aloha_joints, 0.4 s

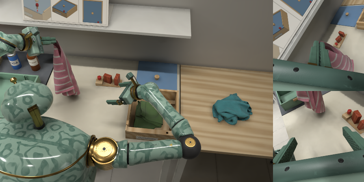R joints 114 80 -93 125 143 -52 -29, 467 -194 200, 24 81 -53, 96 -28 1, 109. L joints 115 35 -45 117 109 -110 33, 519 89 435, 74 -47 -47, -65 -37 -66, 2. Torso joints 201. Base. Camera -340 -425 1213, 64 10 -77, 18 -98 2
[2.001, 0.618, -0.794, 2.045, 1.894, -1.915, 0.579, 0.02, 1.983, 1.405, -1.618, 2.184, 2.502, -0.915, -0.507, 0.99, 0.201, 0.000, 0.000, 0.000]

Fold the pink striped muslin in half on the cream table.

[1.960, 0.603, -0.740, 2.003, 1.951, -1.891, 0.357, 0.00, 1.983, 1.405, -1.618, 2.184, 2.502, -0.915, -0.507, 0.99, 0.201, 0.000, 0.000, 0.000]
